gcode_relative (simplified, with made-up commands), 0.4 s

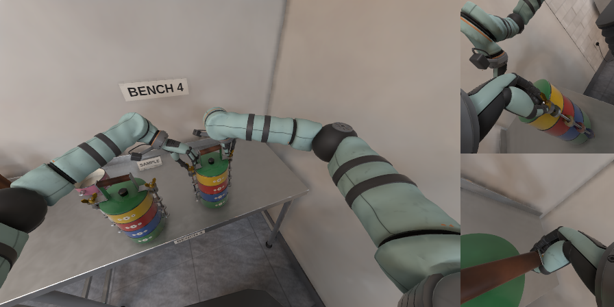R 573 -113 245, 0 0 -100, 81 -58 0, 13, tips 6 25 104, 17 48 105, 4 52 105. L 522 37 244, -6 -25 -97, 19 95 -26, 13, tips 14 -27 105, 18 -53 105, 3 -52 105. Base. Camera 112 -18 631, 75 -17 -65, -21 -98 1

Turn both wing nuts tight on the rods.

T1 G91 G1 X0.0 Y0.0 Z0.0 A0.1 B0.0 C-6.1 S0.0
T1 M100 (thumb) -0.1 -1.1 0.1
T1 M100 (middle) 0.4 0.5 0.8
T2 G91 G1 X-0.3 Y-1.2 Z0.5 A0.0 B-0.2 C-9.5 S0.0
T2 M100 (thumb) -1.1 -0.3 -0.8
T2 M100 (index) -0.2 1.0 0.1
